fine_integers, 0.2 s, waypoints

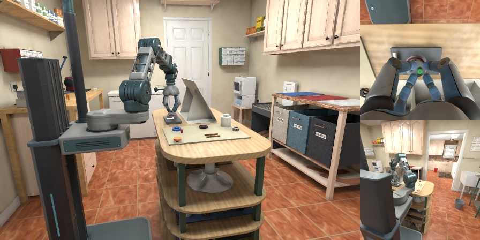R 446 333 79, 0 0 -100, 74 68 0, 28, tips 0 -24 157, 24 0 158, 0 24 158, -23 0 157. Base. Camera 216 -1033 356, 20 95 -25, 98 -21 -2
44580,33254,7871,12627,28723,-25,2850,0,-2393,15730,2409,0,15756,0,2356,15760,-2300,0,15708,0,0,0

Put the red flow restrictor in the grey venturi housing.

44585,33260,8265,12629,28721,-26,2956,0,-2491,15739,2423,0,15754,0,2510,15763,-2450,0,15711,0,0,0
